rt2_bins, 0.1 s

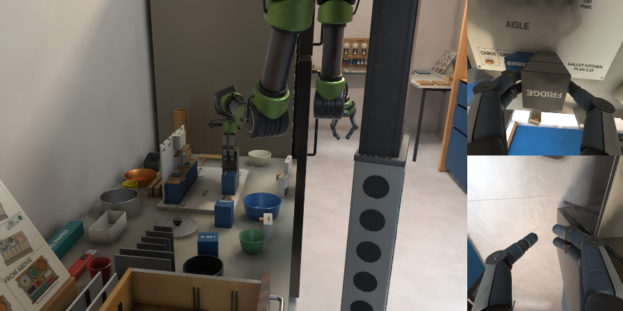R 93 -621 150, 0 0 -100, 96 29 0, 23, tips 0 -21 146, 12 20 147, -12 20 147. L 431 -202 148, 0 2 -100, 26 -97 -2, 52, tips 0 34 145, 12 -35 147, -12 -35 146. Base. Camera -190 1126 640, 39 -86 -32, -91 -42 0

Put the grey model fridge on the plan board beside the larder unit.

0 128 128 128 128 128 128 207 128 128 128 128 128 128 128 128 128 128 128 128 128 128 128 135 128 130 128 128 126 128 128 126 128 128 128 128
